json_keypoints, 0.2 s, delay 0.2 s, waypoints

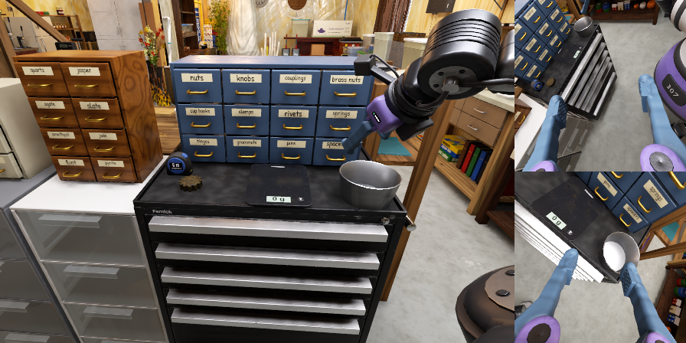R 328 -517 1186, 58 -39 -72, -32 -92 24, 61. L 380 40 1309, -7 -82 -57, -98 16 -11, 100. Camera 108 -60 1370, 66 -58 -48, -66 -75 0
{"right": {"points": [258.8, -470.5, 1272.4, 341.1, -480.1, 1176.6, 314.8, -554.3, 1195.7]}, "left": {"points": [388.1, 137.8, 1377.1, 320.7, 49.3, 1302.1, 438.4, 29.9, 1315.3]}}

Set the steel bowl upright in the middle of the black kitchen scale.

{"right": {"points": [347.1, -504.4, 1180.9, 415.7, -544.6, 1083.3, 364.5, -598.3, 1099.0]}, "left": {"points": [388.4, 137.9, 1377.1, 320.8, 49.4, 1302.1, 438.5, 29.9, 1315.2]}}
